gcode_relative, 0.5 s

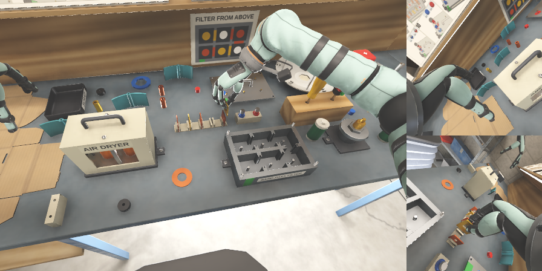R 520 -157 961, 1 0 -100, -5 100 0, 0, tips 13 34 104, 20 45 105, 5 46 105. L 459 260 1076, 0 0 -100, -100 1 0, 81, tips 13 10 103, 18 -89 104, 3 -90 105. Base. Head -10 46. Camera 143 -14 1349, 58 -13 -81, -18 -98 3

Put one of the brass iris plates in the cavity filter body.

T1 G91 G1 X-9.9 Y-18.1 Z17.0 A0.1 B0.3 C1.1 S0.0
T2 G91 G1 X0.0 Y-0.3 Z0.1
